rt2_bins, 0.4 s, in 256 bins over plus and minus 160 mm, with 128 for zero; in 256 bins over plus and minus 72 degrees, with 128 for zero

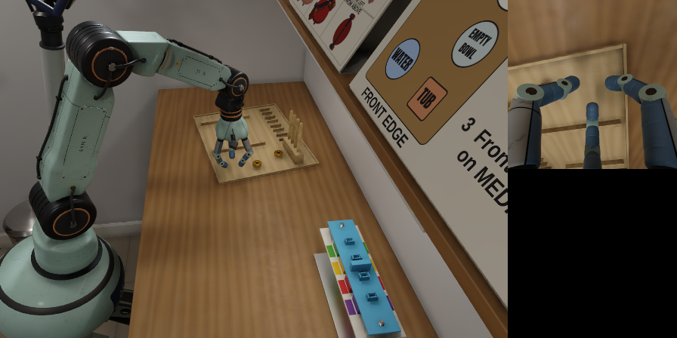R 378 218 49, 0 0 -100, -86 51 0, 37, tips 0 -27 147, 23 13 146, -23 13 146. Base. Camera 319 -726 756, 10 78 -62, 99 -13 0

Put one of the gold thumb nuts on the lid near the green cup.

0 150 133 128 128 128 128 187 128 128 128 128 128 128 128 128 128 128 128 128
